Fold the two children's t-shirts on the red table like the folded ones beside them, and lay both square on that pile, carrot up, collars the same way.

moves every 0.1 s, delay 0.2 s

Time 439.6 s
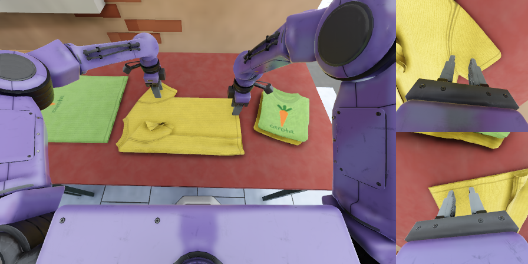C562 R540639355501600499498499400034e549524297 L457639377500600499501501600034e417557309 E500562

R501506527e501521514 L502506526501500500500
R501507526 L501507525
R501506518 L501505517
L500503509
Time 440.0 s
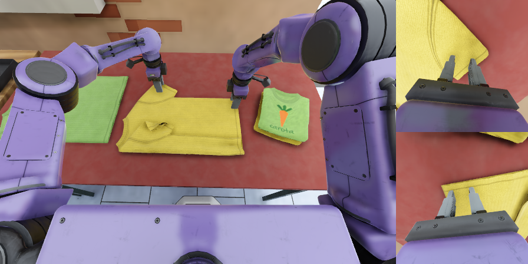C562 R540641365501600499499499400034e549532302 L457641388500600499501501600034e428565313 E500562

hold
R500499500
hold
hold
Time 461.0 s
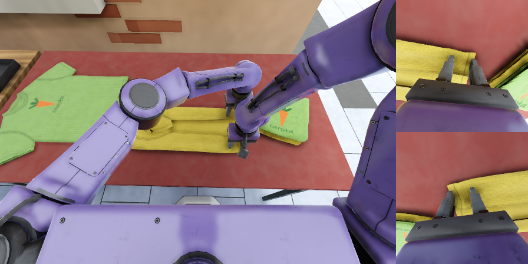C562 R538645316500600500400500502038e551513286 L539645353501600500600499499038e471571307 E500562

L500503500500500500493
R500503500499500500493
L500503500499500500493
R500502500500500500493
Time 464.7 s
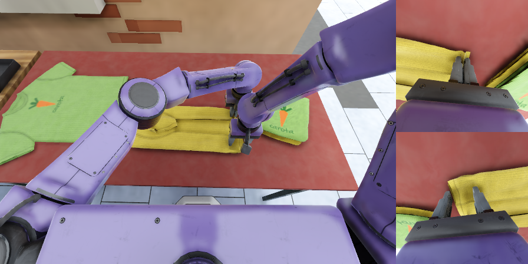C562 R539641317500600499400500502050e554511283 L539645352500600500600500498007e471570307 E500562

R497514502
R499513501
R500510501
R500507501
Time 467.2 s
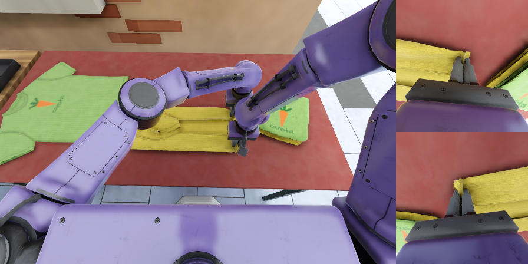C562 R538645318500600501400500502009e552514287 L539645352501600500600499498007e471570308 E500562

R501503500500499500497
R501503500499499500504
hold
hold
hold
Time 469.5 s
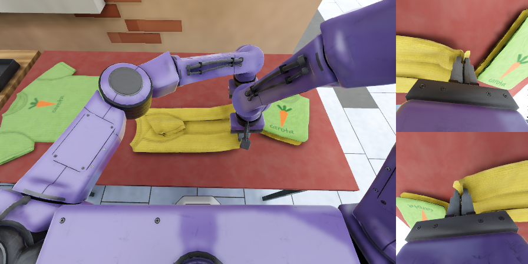C562 R542629317516599500401516502008e548505272 L544630352516599499599484498007e465562309 E500562

R511471500499500490500e509492485 L513472500500500490500
R512471500500500490500e511492486 L513472500500500490500
R514472500500500490500e512493487 L515472499500500490500
R515473499500500490500e509494487 L515473499500500491497
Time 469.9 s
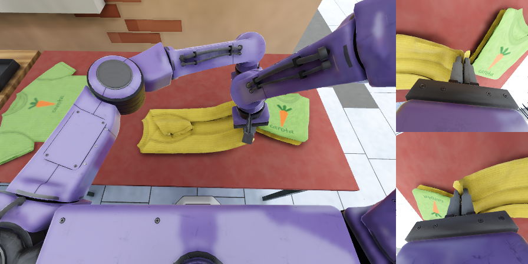C562 R546619317527596499404527502008e551503267 L548620352526596499596474498007e462559310 E500562

R515474499499500491500e508495488 L515474499500500491500
R514475500499500491500e507495488 L514475500500500491500
R514477500500500492500e513496493 L514476500500500492500
R513478500500500492500e519497496 L513478500500500493500
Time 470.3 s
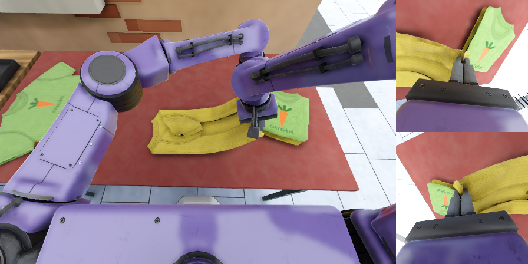C562 R550612317535593499407536502008e554501263 L553612352535594499594465498007e461557310 E500562

R513480500500500493500e523498499 L513479500499500493500
R512483500500500494500e521500500 L512483500499500494500
R508488500e514500500 L508488500500500495500
Re507500501
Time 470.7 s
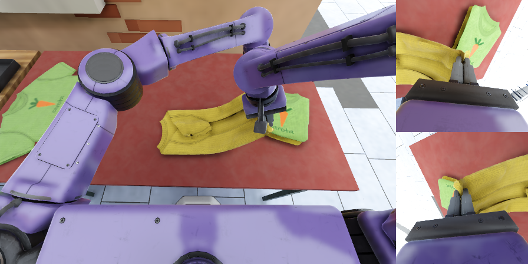C562 R555604317544590499410544502008e561500261 L557604352543590499590457499007e462556309 E500562

hold
R500500500500500499500
hold
hold
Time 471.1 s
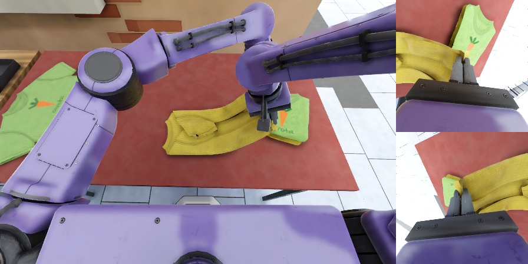C562 R556602317545589499411545502008e564500261 L559602352545589499589455498007e462555309 E500562

hold
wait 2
R499500499e520504509
Re540510519
Re555517527
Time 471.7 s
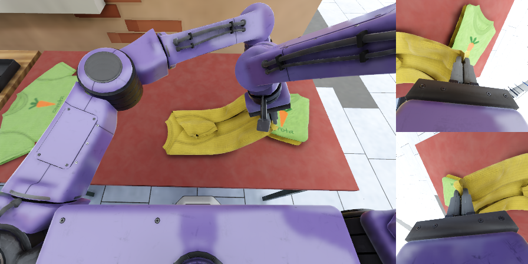C562 R556602317546589499411546502008e563500261 L558603352545589499589455498007e462555309 E500562

Re558523530
Re556528531
Re552533530
Re547537529
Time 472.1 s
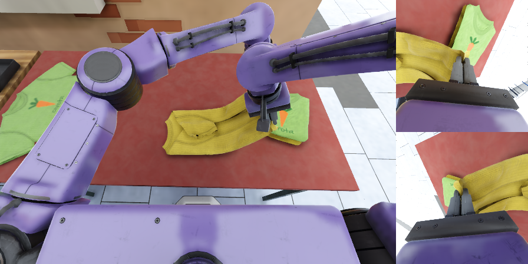C562 R555602317546589499411546502008e578504269 L558602352545589499589455498007e461555309 E500562

Re542540527
Re537542526
Re533544524
Re528544522
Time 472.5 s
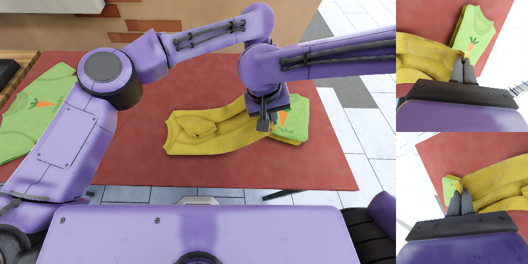C562 R556602317546589499411546502008e595516278 L558602352545589499589455498007e461555309 E500562

Re523543519
R497499499499500500500e514532515 L496498499500500501500
R493499498499499501500 L490496498
R488498497500499502500 L485494497500499502500
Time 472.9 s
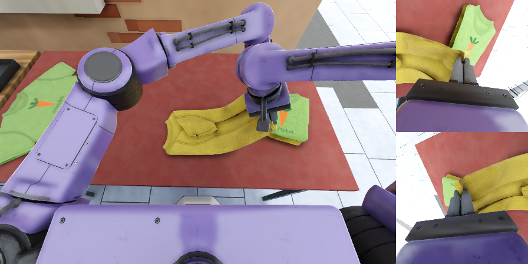C562 R556602317546589499411546502008e605530286 L558602352545589499589455498007e461555309 E500562

R485498496500499502500 L481494497500499502500
R483498496500499503500 L480494497500499503500
R482498496500498503500 L479496497500499503500
R481499497500498503500 L478497497500499504500e481494502
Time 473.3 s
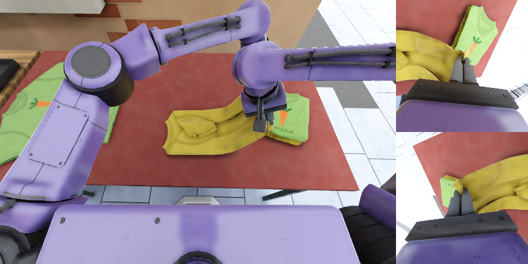C562 R552602316544590499410544501008e606534289 L554601351543590500590457499007e458553310 E500562

R480499497500498503500 L477498497500499503500
R478499497500499503500 L475498497500499503500
R476500498500499503500e487500510 L473499498500499503500
R475502498e484501513 L472501498
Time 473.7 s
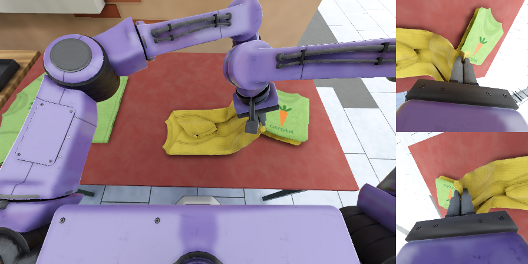C562 R546601315540591500409540499008e602533291 L546600350540592500592460500007e451550310 E500562

R473505499 L471504499
R472509499499500501500 L470509499
R469512499 L468512499
R469514499 L467515499
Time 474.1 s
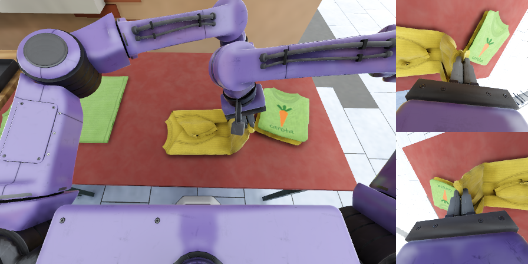C562 R537602314539592500408539498008e597533295 L537600349538593501593462501007e443548311 E500562

R468516499e470506517 L467517499e469508500
R468518499e469508517 L468519499e468511499
R468519499500500499500e466509517 L468520499499499499500
R468520499501500497500e461507515 L468520499499499497500
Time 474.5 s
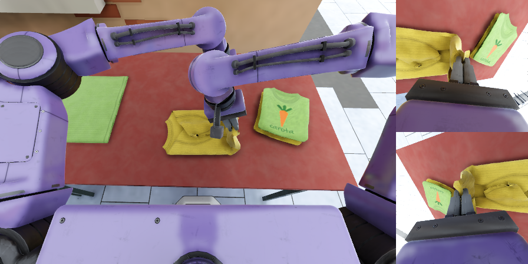C562 R527607314538592500408538498008e587533300 L526605349538593501593462501007e432549311 E500562

R468520499501500495500e456508513 L467521499500500495500
R469522498501499493500e453509511 L467523499500500493500
R469523498500499493500e451511509 L468524499500500492500
R470524499500499493500e452512507 L469525500500500492500
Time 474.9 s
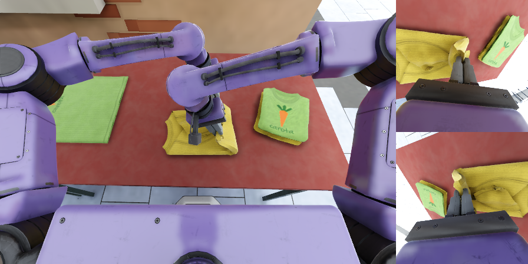C562 R516614314542591500409542499008e574536305 L515612349541591501591459501007e421554310 E500562

R471525499500500493500e453515505 L471525499500500493500
R473524499500500493500e455516503 L472525499500500493500
R474523499500500493500e459520502 L474523499500500493500
R475521499501500494500e463521501 L475521499500500493500
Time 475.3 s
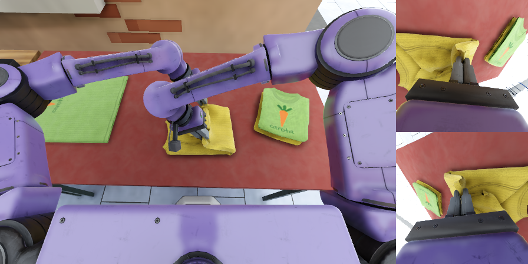C562 R506622313550587500413550498008e558540308 L505621349549587501587451501007e408561306 E500562

R477520499501500495500e467521499 L477519499500500495500
R479518499501500496500e471517497 L479518500500500496500
R481516499500500496500e473516496 L481517500500500496500
R483515500 L482515500500500496500
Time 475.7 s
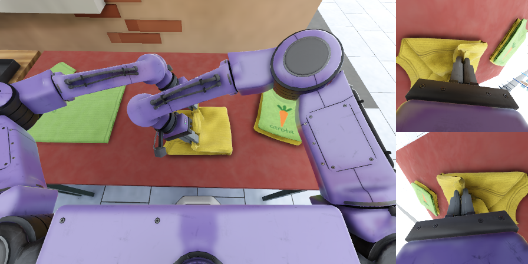C562 R498629313556583500417556498007e544547308 L497628348555584501584445501006e399568301 E500562

R484514500500499497500 L483514500500500496500
R485513500500499497500 L485513500
R486512499e482517496 L486512500500500497500
R487511499500500497500e486520497 L488511499
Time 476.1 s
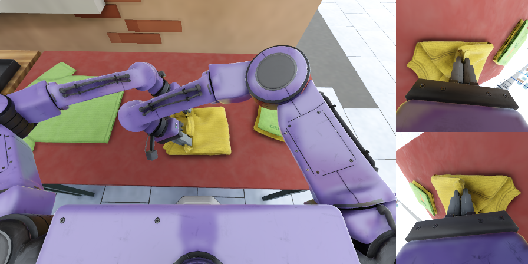C562 R492634313559581500419559498007e536552307 L491633348559581501581441501006e394572298 E500562

R488510499e488520498 L488510500500500497500
R492507500e491513498 L492507500
R496504500501500499500e495508499
Re498501499
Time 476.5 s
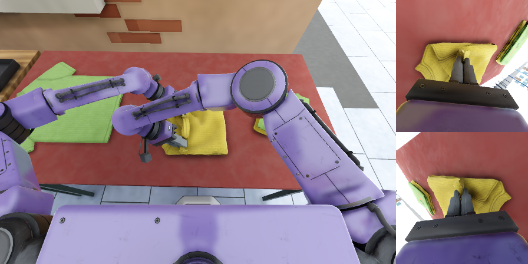C562 R487638313561579500421561498007e530558305 L487637348561579501579439501006e391574295 E500562

hold
hold
hold
hold
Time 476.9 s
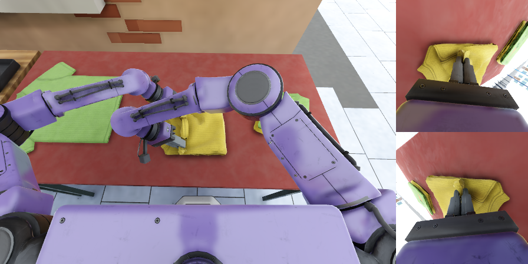C562 R487638313562579501421562499007e528559305 L486637348561579501579439501006e390575294 E500562

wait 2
R499499500500500503537 L501500499500500503538
R499499500499500506500 L501500499500500506500
R498498501499500509500 L501500499500500509500
R499498500500500510500 L501500500500499510500
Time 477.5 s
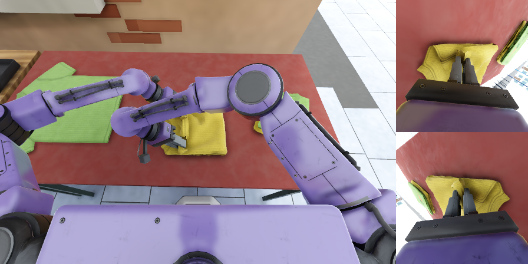C562 R487638313561579501421561498028e529559305 L486638348561579501579439501024e390575294 E500562

R498498500500500510500e520501509 L501500500500499510500
R497499500500500510500 L500500500500500510500
R496500500500500511500 L499500500500500511500
R497500501500500512500 L499500500500500512500
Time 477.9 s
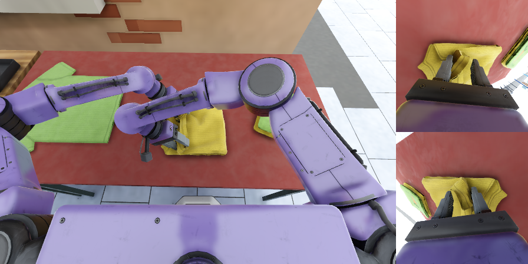C562 R486638313553585501415553498044e534558308 L486638348552585501585448502044e393572297 E500562

R497501500500500514500 L498501500500500514500
R497501500499500515500 L498501500500500515500
R497502500499500516500e531510509 L496502500499500516500e520488512
R496502500500501516500 L495502500500500516500
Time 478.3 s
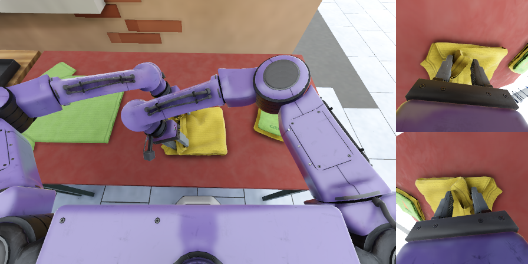C562 R485638313541591501409541498044e542559310 L486638348541591501591459502044e397567300 E500562

R495503500500501516500 L494502500500500516500
R494503500500500515500 L494502500500500515500
R493502499500500514500e524515504 L493502500500500514500
R492502499500500513500 L492502499500500513500
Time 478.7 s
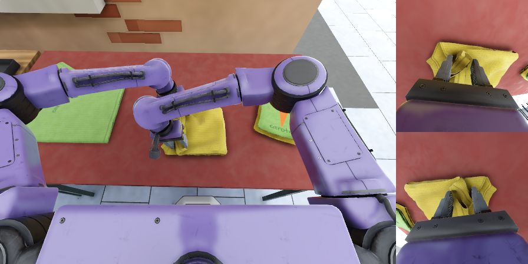C562 R484639313523597500403523498044e552562313 L484639348523597500597477502044e403563304 E500562

R490502500500500513500 L490502500500500513500
R489502500500500513500 L489502500500500513500
R488502500499500513500 L488502500499500513500
R488502500500500512500 L488501500500500512500e513495504
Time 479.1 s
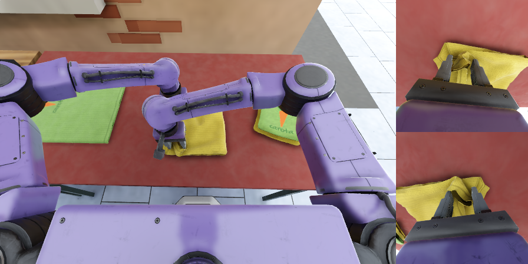C562 R481640313508600500400508498044e559567314 L482640348508600500600492502044e409559306 E500562

R488502500500500510500 L487502499500500511500
R487501499500500508500 L487501499500500508500
R485501499500500506500 L485501499500500506500
R484501500 L484501499
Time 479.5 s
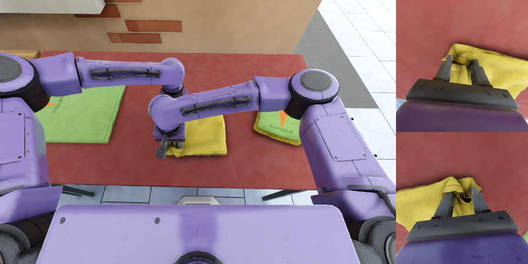C562 R477640313494600500400494498044e563571314 L477640348493600500600507502044e413556308 E500562

R483501500500500502500e488507499 L483501500500500502500
R483501500e487506499 L483501500e490501496
R485501499500500502500 L485501500500500501500e490502496
R488501499 L488502499500500502500
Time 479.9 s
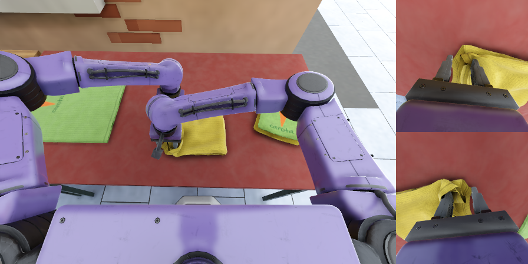C562 R472640313488599500401488498044e561573314 L472640348488599500599512502044e412555307 E500562

R492498500500500501500 L493498500500500501500
R497496500500500499500 L497496500500500500500
R501492500500500498500 L500491500500500498500
R503487500500500497500 L503487500500500497500
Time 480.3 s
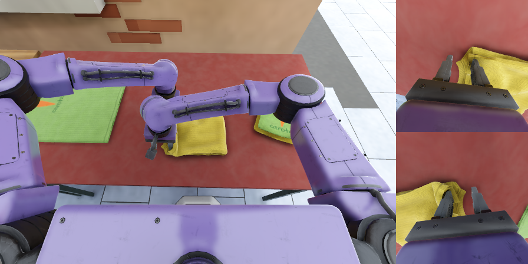C562 R468641313487599499401487498044e558574314 L468640348487599500599513502044e410555306 E500562

R505484500500500496500 L505484500500500496500
R507484500500500496500 L507485500500500495500
R509487500500500496500 L509487500500500495500
R511491500500500496500e501492500 L511491500500500496500
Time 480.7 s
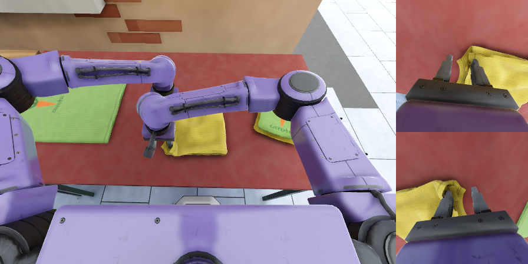C562 R468637313490599499401490498044e557571314 L469637348490599500599510502044e408554305 E500562

R513494500500500495500e503494500 L514494500500500496500
R516496500500500495500e506494500 L517496500500500496500
R520497500500500495500e509493500 L520497500500500496500
R521498500500500496500e511494500 L521498500500500496500
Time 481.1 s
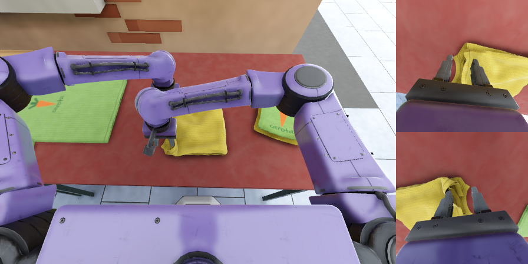C562 R472633313495600500400495498044e558567314 L472633348495600500600505502044e408553304 E500562

R516499500e509496500 L515499500
Re504497500 L508499500
L503499500500500499500
R500500500
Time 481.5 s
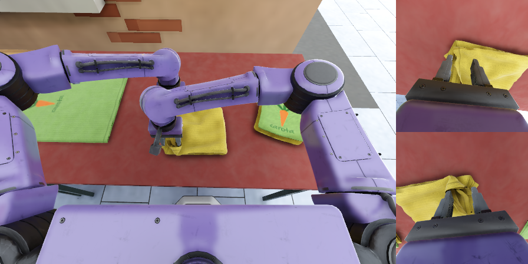C562 R478632313499600500400499498044e561564314 L478632348499600500600501502044e410553306 E500562

L500500500
hold
R505498500500500500493
R512495500
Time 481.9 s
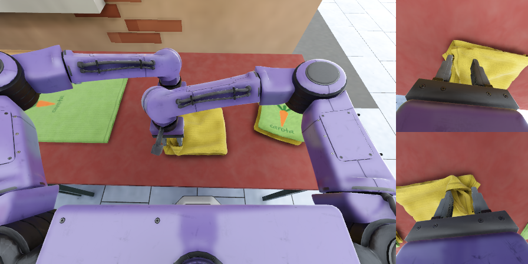C562 R478632313500600500400500498044e562565314 L479632348500600500600500502044e411553306 E500562

R519494500500500499493e519496499
R523494499e522498499
R523495499500500499493
R522496499500500500500
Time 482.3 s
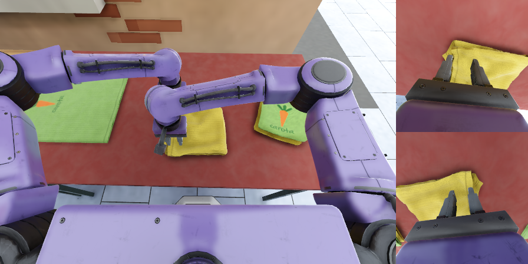C562 R483631313500600500400500498030e567563314 L479632348500600500600500502044e410553306 E500562

R520498500500500500493
R518498500
R517499500
R516501500500500501500e519503497
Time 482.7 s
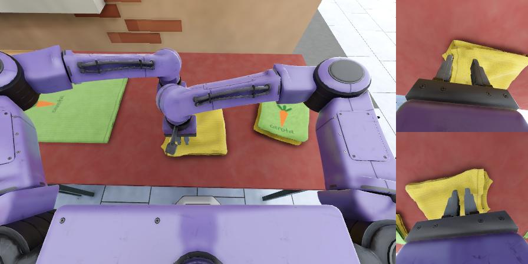C562 R489630313500600500400500498016e572563314 L479632348500600500600500502044e410554306 E500562

R515504500500500502500e519509497
R514508500500500503500
R513512500500500504497
R512515500500500505500
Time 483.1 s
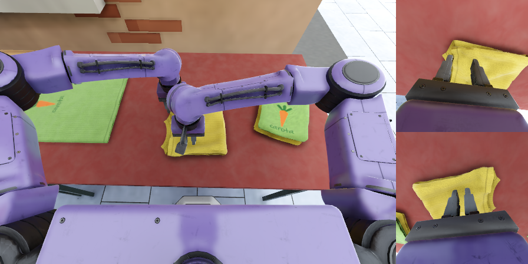C562 R494630313499600500400499498016e578563313 L479632348500600500600500502044e411554306 E500562

R509516500500500505500
R506514499500500505500
R500512499500500504500
R495511499500500504500
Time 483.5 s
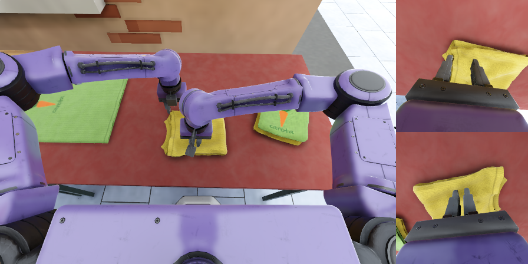C562 R498635313494600500400494498013e585568311 L479633348500600500600500502044e410554306 E500562

R489509498500500504500
R487507498500500504500e495511501
R485504498e491509503 Le499503500
R485503498
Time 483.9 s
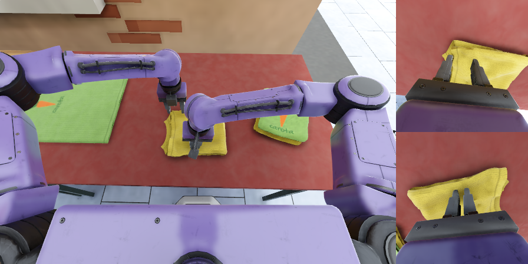C562 R498639313489599500401489498013e586572311 L479633348500600500600500502044e410554306 E500562

R484502498
R483501498
R482501498
R482501497
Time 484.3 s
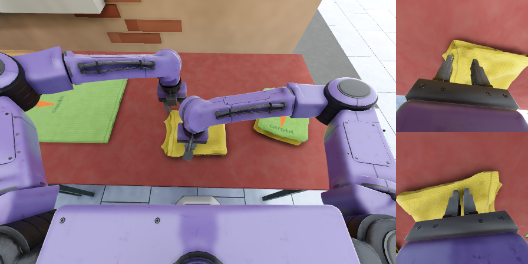C562 R492640312487599500401487498013e583573312 L479632348500600500600500502044e410554306 E500562

R481501498e481502504
R481501498e483505503
R481501498
R481501497
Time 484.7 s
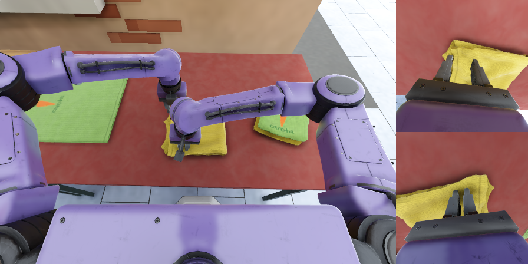C562 R486640311487599500401487498013e575573313 L479632348500600500600500502044e410554306 E500562

R480501497
R479501497
R478501498
R478502498e480503501
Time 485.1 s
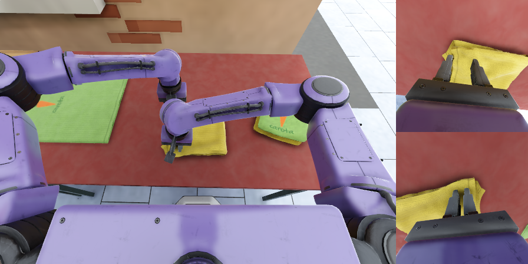C562 R480641310487599500401487498013e570574314 L479633348500600500600500502044e410554306 E500562

R480501498e481505500
R483500498500500500500
R487496500500500498500
R489491500500500497500
